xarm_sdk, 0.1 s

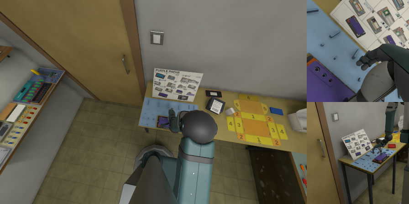R 24 497 50, 0 6 -100, -5 100 6, 84, tips 15 -3 124, 21 96 125, 4 96 126. Base. Head 100 66. Camera -71 232 908, -7 40 -91, 98 18 0
arm.set_servo_cartesian([23.8, 497.1, 50.5, 176.6, 0.4, -177.0])
arm.set_gripper_position(741)
arm.move_thumb(15.4, -2.6, 124.3)
arm.move_index(21.0, 96.0, 125.5)
arm.move_middle(3.9, 96.0, 125.6)
base.move(0.0, 0.0, 0.0)
head.move(100.4, 65.9)

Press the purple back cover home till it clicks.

arm.set_servo_cartesian([24.4, 501.2, 43.2, 176.2, 0.3, -177.1])
arm.set_gripper_position(744)
arm.move_thumb(15.2, -2.5, 124.3)
arm.move_index(20.9, 96.6, 125.4)
arm.move_middle(3.9, 96.3, 125.6)
base.move(0.2, 0.0, 0.0)
head.move(100.2, 65.9)
